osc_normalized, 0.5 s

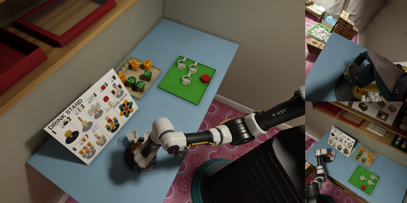R 586 -216 938, 0 0 -100, 88 47 0, 48, tips 16 12 124, 24 75 125, 6 76 125, -10 43 56, -22 42 51. Base. Camera 610 -32 1745, -14 -52 -84, -97 26 0

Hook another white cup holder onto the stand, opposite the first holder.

[0.000, 0.024, -0.058, -0.039, 0.012, 0.028, 0.30, 0.000, 0.000, 0.000, 0.000, 0.000, 0.000, 0.000, 0.000, 0.000, 0.000, 0.000, 0.000, 0.000, 0.000, 0.000, 0.000, 0.000, 0.000]
